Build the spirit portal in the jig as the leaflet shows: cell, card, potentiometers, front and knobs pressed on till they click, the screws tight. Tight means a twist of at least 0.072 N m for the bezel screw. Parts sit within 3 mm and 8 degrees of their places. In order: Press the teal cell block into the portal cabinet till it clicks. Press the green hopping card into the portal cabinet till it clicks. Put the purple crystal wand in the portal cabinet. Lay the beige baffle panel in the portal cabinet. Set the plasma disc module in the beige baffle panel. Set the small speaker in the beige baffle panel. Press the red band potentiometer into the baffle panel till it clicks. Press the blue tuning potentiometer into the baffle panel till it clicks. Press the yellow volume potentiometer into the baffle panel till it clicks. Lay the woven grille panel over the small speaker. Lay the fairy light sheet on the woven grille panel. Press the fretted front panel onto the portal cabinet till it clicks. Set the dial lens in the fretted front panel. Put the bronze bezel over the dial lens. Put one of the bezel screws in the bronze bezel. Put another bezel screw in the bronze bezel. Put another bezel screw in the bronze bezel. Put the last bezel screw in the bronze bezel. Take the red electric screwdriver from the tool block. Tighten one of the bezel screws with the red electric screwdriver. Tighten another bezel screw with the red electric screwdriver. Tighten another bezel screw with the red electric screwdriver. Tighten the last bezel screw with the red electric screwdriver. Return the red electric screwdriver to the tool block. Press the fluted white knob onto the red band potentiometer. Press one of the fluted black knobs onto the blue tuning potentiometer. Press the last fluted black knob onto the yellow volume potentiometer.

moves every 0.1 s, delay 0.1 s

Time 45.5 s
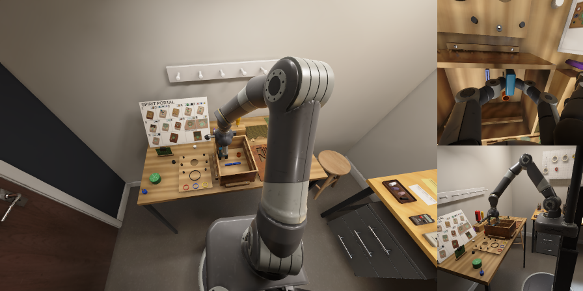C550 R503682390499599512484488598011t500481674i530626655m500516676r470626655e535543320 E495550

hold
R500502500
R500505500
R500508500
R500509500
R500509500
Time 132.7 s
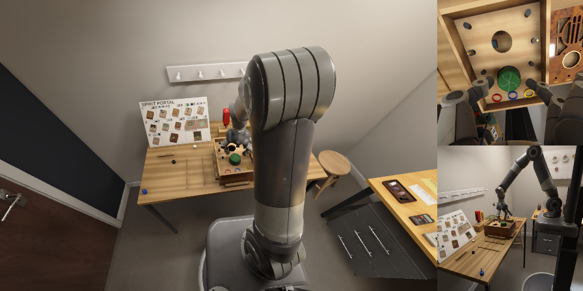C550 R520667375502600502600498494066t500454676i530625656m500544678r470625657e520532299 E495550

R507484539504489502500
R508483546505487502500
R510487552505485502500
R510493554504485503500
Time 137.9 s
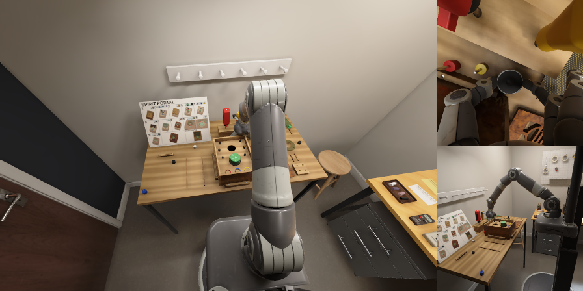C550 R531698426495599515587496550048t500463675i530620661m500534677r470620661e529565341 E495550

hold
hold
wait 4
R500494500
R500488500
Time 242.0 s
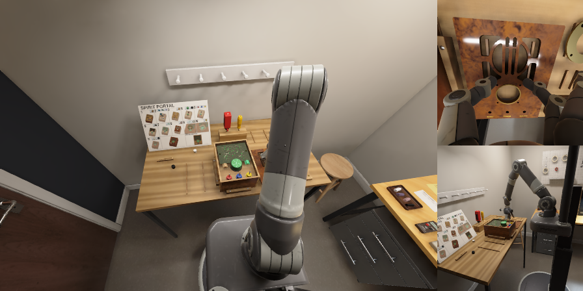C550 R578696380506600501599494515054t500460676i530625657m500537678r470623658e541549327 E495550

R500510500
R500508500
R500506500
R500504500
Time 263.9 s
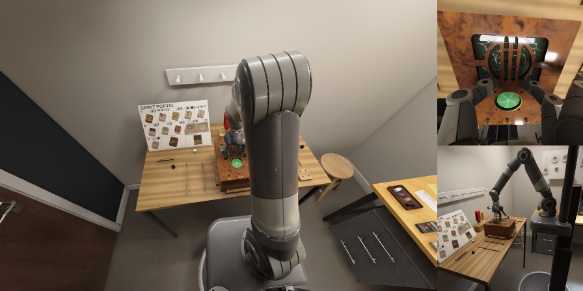C550 R519673374505600495599495516038t500465675i530626656m500526678r470627655e517536305 E495550

R501496499
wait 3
Rt500510498m500485495
Rt500501500i500501500m500499500
Rt500499500m500501500
Rt500497500m500503500
Rt500497499m500503499
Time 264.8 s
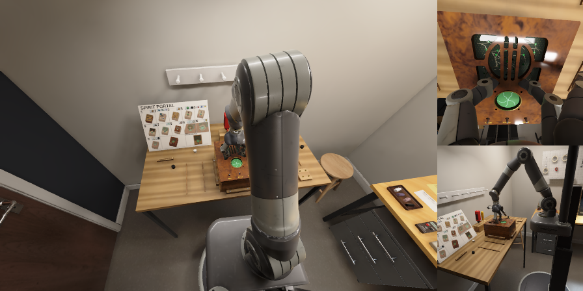C550 R519673374506600495599495516041t500463676i530625656m500528679r470627655e517536305 E495550

Rt500496499i500500501m500508499
Rt500496500m500508500r500499501
Rt500496500m500507500
R500497500m500502500r500498502
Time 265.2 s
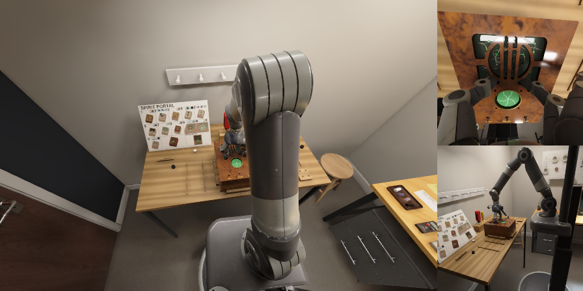C550 R519672374506600495599495515052t500459675i530626656m500535678r470626655e517536305 E495550

R500491500t500499500
R500486500t500502500
R500484500t500504500
R500487500
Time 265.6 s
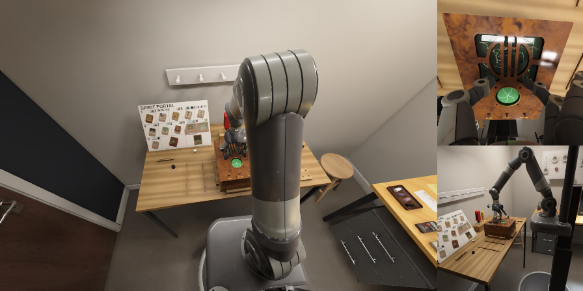C550 R519669374506600495599495516057t500457675i530625657m500537678r470625657e518534303 E495550

R500494500
hold
hold
hold
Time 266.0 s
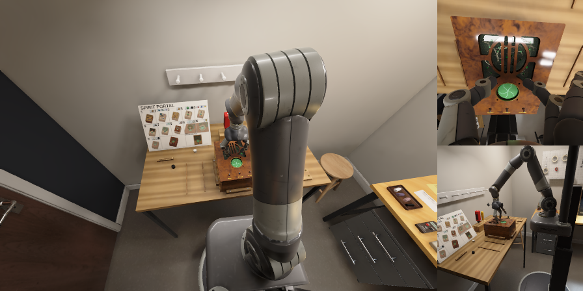C550 R519665374506600495599495516053t500460675i530625657m500537678r470625657e519533301 E495550

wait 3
Rt500498501m500502501
Rt500485505m500515504
Rt500465505m500534504
Rt500453500m500545500
Rm500539496
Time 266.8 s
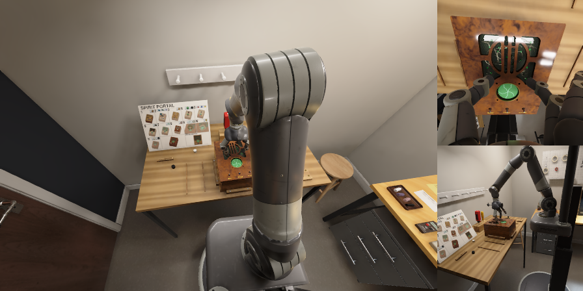C550 R519665374506600495599495516080t500448680i530625657m500551682r470625657e519533301 E495550

Rt500478496
Rt500487496
hold
hold
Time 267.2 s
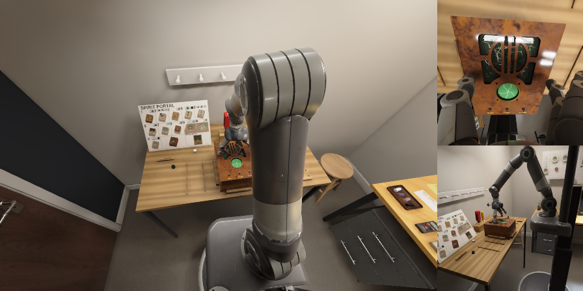C550 R519665374506600495599495516152t500412678i530625657m500589678r470625657e519533301 E495550

R508498505501500500500t500506499m500492500
R517497510502500500500t500511500m500488500
R525496514503500501500t500511500m500489500
R529496517503500501500t500510499m500489499
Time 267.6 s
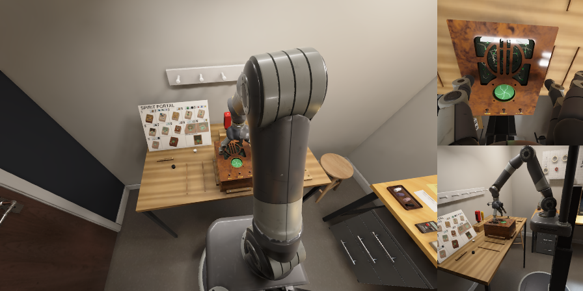C550 R522665376506600496599495516145t500414676i530625657m500582679r470625657e520534302 E495550

R531496518503500500500t500508500m500489500
R531497518503500500500t500507500m500489500
R530498518504500501500t500506500m500488500
R531499517504500501500t500507500m500488500
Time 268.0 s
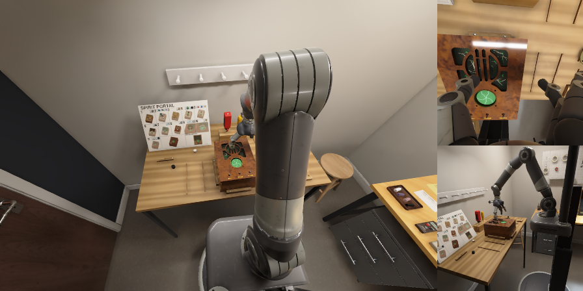C550 R535663384505600501599495515121t500425676i530625657m500569678r470625657e523535305 E495550

R531499518503500500500t500507499m500488500
R531500518503500500500t500508499m500488500
R530502518504500500500t500508500m500488500
R530502518504500500500t500509500m500488495e515506511
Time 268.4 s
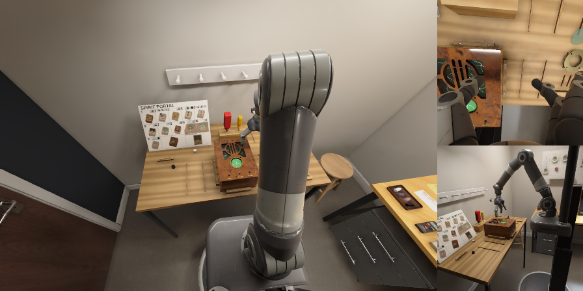C550 R549663392503600505599496516099t500432676i530625657m500555678r470625657e528537310 E495550

R531504517503500500500t500509500m500488489
R530506517504500500500t500510500m500494493
R529508517504500500500t500510500m500496493
R529508517504500500500t500510500m500498496
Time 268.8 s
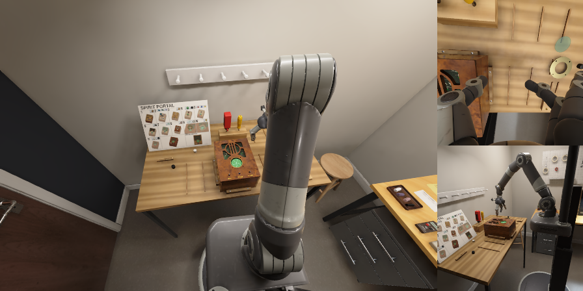C550 R562665400503599510599496515075t500442676i530625657m500540670r470625657e534540316 E495550

R529510517503500500500t500511493m500498496
R529512517503500500500t500512489
R528513517504500500500t500509494i500499500m500495498r500499501
R528514516504500500500t500513502i500497503m500481494r500495505
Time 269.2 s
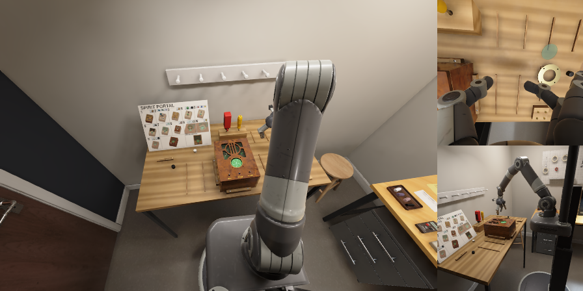C550 R575669408502599514599495515060t500455671i530625657m500538666r470625657e540546323 E495550

R528515515504500500500t500500499i500501499m500501500r500501500
R528516515504500500500t500503496i500503497m500499500r500499500
R527517515503500500500t500498492m500509500r500502498
R525518515503500500500t500497495m500506501r500502498
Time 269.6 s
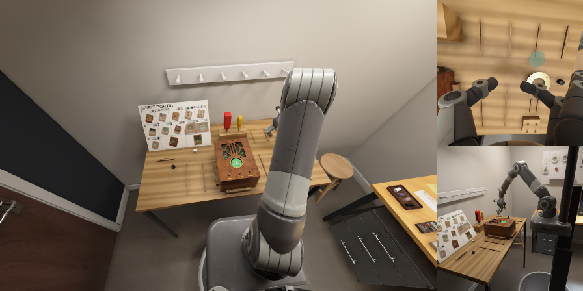C550 R587676415502598519599495515046t500462668i530623658m500532664r470623659e548552329 E495550

R526518515503500500500t500497498r500503497
R526519515504500500500r500505496
R524520515504500500500t500499500
R523522513503500500500r500504496
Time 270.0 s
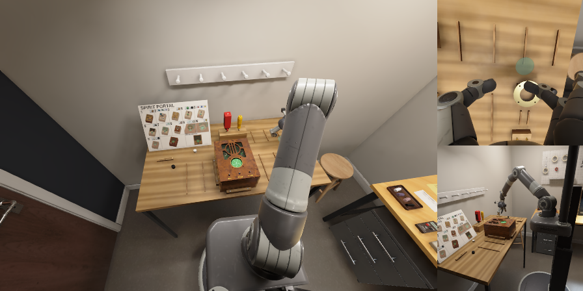C550 R599684422502597523599495515054t500460663i530624657m500537665r470621660e557561335 E495550

R519522511503501500500r500501499
R515521509
R509517506
R504513502501500500500
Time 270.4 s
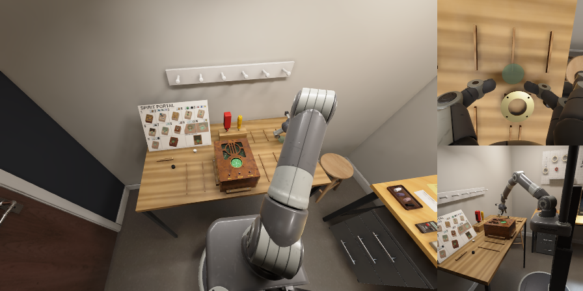C550 R607694427501597526599495515054t500460663i530624657m500538665r470625657e564571340 E495550

R501507500
hold
hold
hold
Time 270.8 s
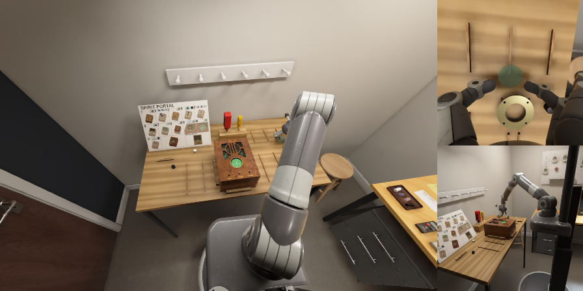C550 R609698428501596527599495515054t500460663i530624657m500538665r470625657e566574341 E495550

hold
hold
R501504502502492500500
R502507504503484501500
R504510504503483502500
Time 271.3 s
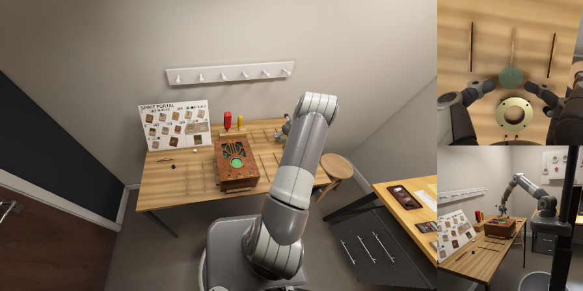C550 R609699429499596529597494523054t500460663i530624657m500538665r470625657e568574340 E495550

R503511504502486502500
R500511503501492502500
R499510501501497501500
R500506500501499500500
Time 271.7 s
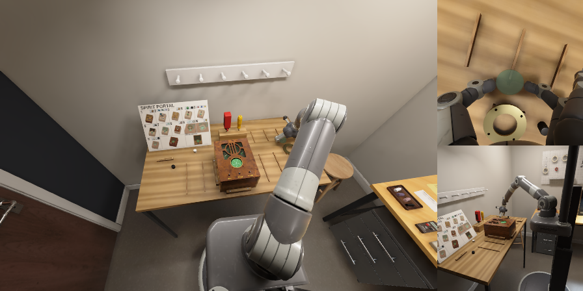C550 R609703430491595530592496539054t500460663i530624657m500538665r470625657e576579339 E495550

hold
hold
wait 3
Rt500505495m500495495
hold
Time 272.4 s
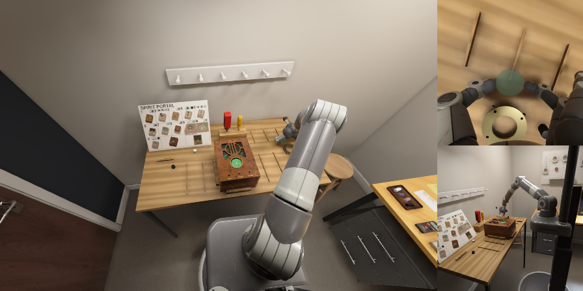C550 R609704430491595530592496540054t500460663i530624657m500538665r470625657e576580339 E495550

Rm500495496
Rt500502501i500499501m500496499r500499501
Ri500497503m500495499r500497503
Rt500502501i500495505m500493498r500496504
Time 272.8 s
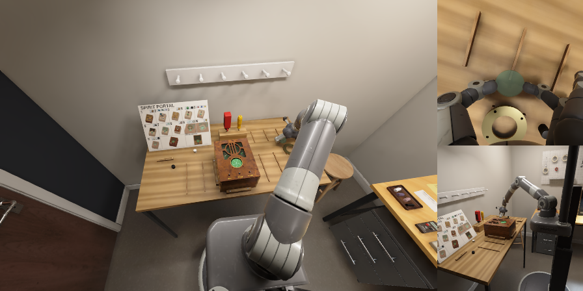C550 R609704430491595530592496540048t500463659i530624657m500535661r470625657e576580339 E495550

Rt500504499i500494505m500492497
Rt500506498i500497502
Rt500507497m500491496r500498501
Ri500508493r500505495
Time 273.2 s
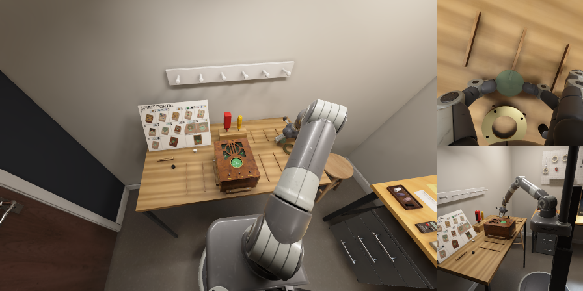C550 R609704430491595530592496540048t500462661i530616664m500534661r470621660e576580339 E495550

Ri500508493
Ri500508493
Ri500508493
hold
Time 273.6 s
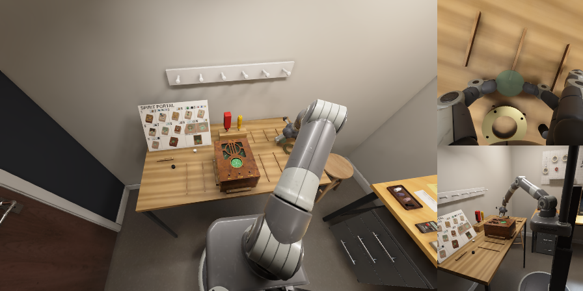C550 R609704430491595530592496540048t500462661i530618663m500534661r470625656e576580339 E495550

hold
hold
hold
hold
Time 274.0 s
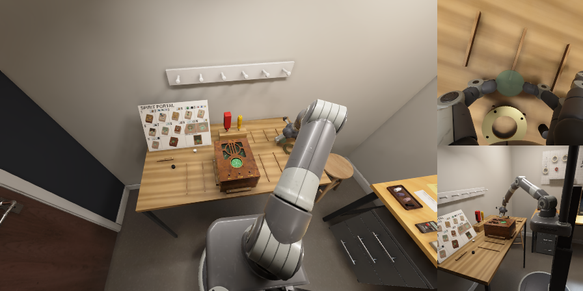C550 R609704430491595530592496540048t500462661i530626656m500534661r470626656e576580339 E495550

hold
R500490500
R500480500
R499471499
R496466497
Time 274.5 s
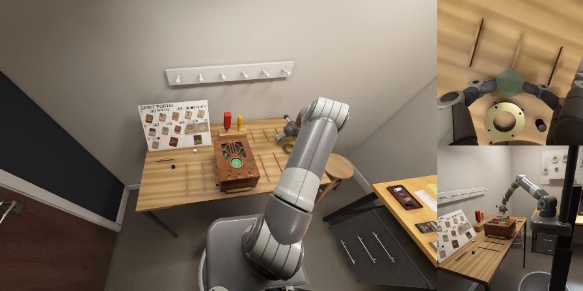C550 R609699430491595531592496539048t500462661i530626656m500534661r470626656e576578338 E495550

R486464489498500500500
R474466480
R463472472497500499500
R457477467496500499500
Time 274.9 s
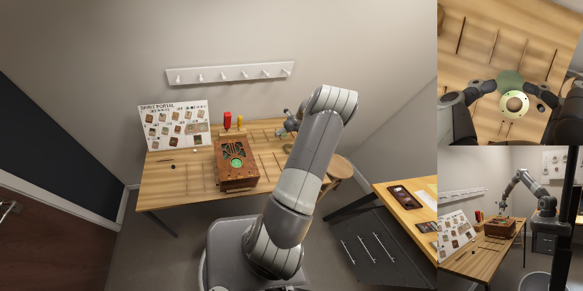C550 R601684424492595529592496539048t500462661i530626656m500534661r470626656e569565333 E495550

R454482466496499499500
R454484465496499499500
R453485465496500499500
R452486465495500499500
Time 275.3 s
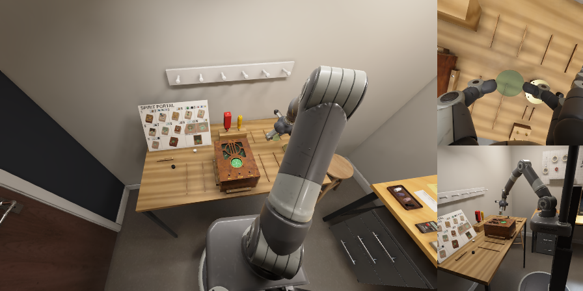C550 R582675409494597525592496540048t500462661i530626656m500534661r470626656e556548322 E495550

R453488464495500499500
R452489464496499499500
R453489464496499499500
R453490464495500499500
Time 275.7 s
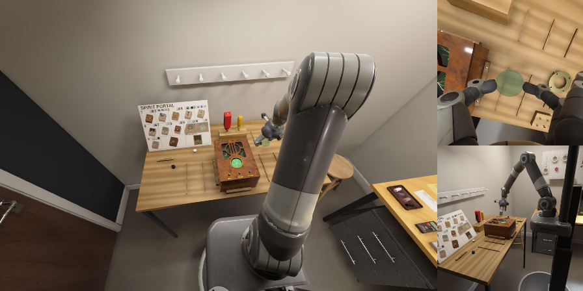C550 R561670393496598520591495540048t500462661i530626656m500534661r470626656e543537310 E495550

R452491464495500500500
R452492464496500499500
R454494465496500499500
R456495467496499499500
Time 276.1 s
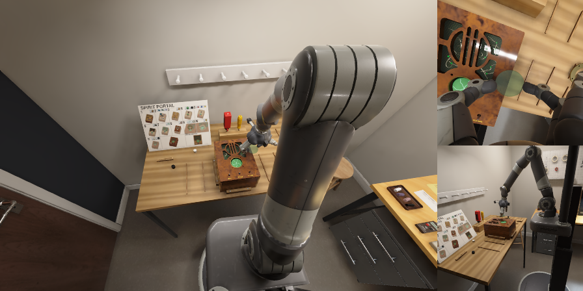C550 R540666377498599515592496540048t500462661i530626656m500534661r470626656e534530296 E495550

R462498471496499500500
R467501475496500500500
R473505480497500500500
R480508486498500500500
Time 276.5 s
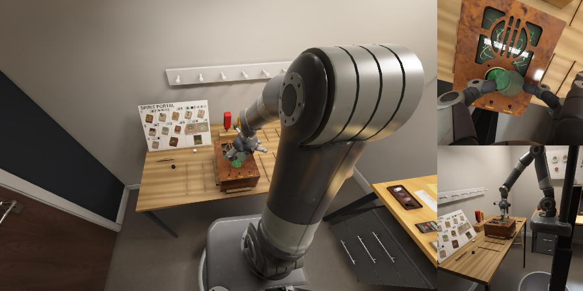C550 R525665364499599511591497540048t500462661i530626656m500534661r470626656e530528287 E495550

R489511492
R496511497
R499507499
hold
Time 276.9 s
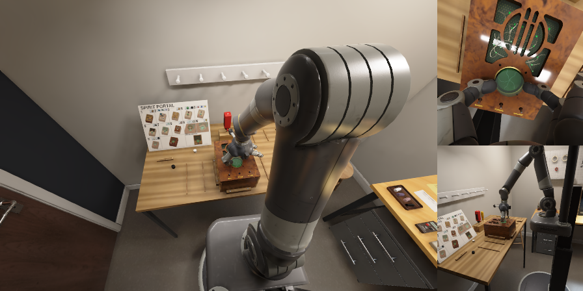C550 R520670361499600509591497540048t500462661i530626656m500534661r470626656e528528288 E495550

hold
hold
hold
hold
R500500499499499502500
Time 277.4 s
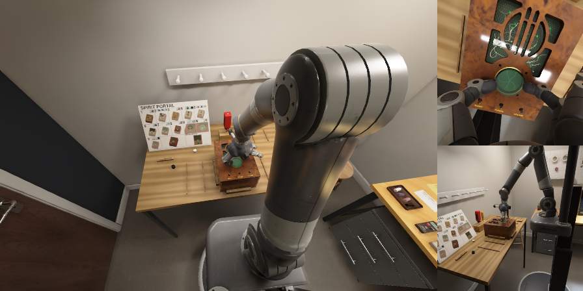C550 R520670361499600509591497540048t500462661i530626656m500534661r470626656e528528288 E495550

R500500500498499505500
R501503501
R501506501
R499506500
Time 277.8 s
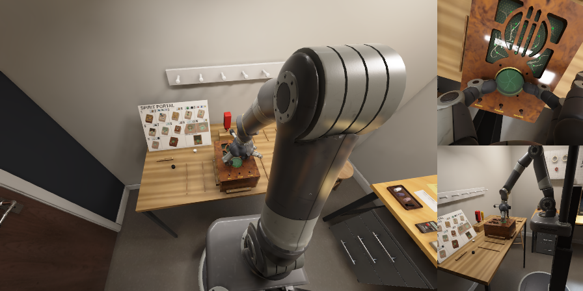C550 R520671361494600507591502541048t500462661i530626656m500534661r470626656e529528290 E495550

R499504500
hold
R501501499
hold
hold
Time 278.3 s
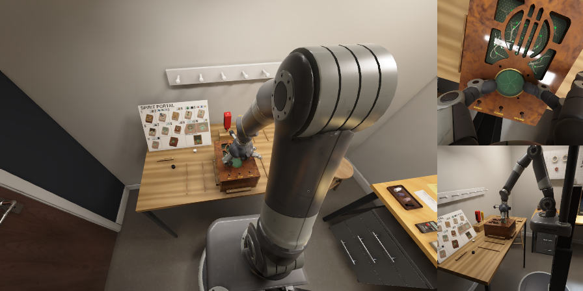C550 R520672361494600508591502541049t500463661i530626656m500535661r470626656e529529291 E495550

Rt500505498m500493497
Rt500502499m500497499
Rt500499501m500501501
R500500500t500498503m500502504
hold
Rm500502503
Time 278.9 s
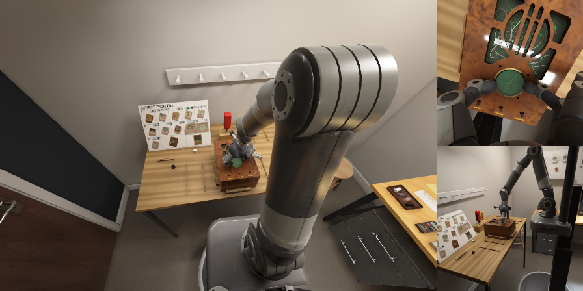C550 R520672361494600507591502541049t500463661i530626656m500535661r470626656e529529291 E495550

R500501500t500498501
R500496500m500503502
R500490500m500504502
R500485500t500498501
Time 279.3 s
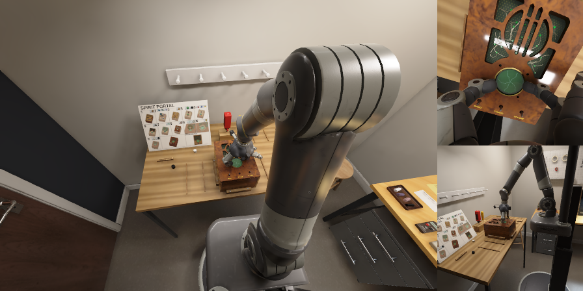C550 R521671361494600507591502541050t500462663i530626656m500536664r470626656e529528290 E495550

R500484500t500499500i500499501m500501500r500499501
R500489501
hold
hold
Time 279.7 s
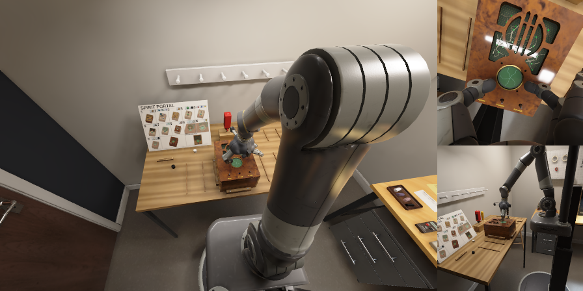C550 R521666361494600508591502541054t500460663i530626656m500538665r470625656e530527286 E495550

hold
hold
hold
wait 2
R508500504500501500500t500509495m500492495
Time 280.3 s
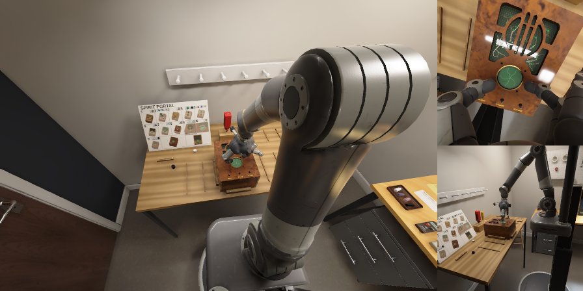C550 R521666361494600508591502541054t500460663i530625657m500538665r470625657e530527286 E495550

R517501509500502500500t500512495m500488495
R526502514500504499500m500489496
R533502517501505499500
R540503521502506498500m500495500
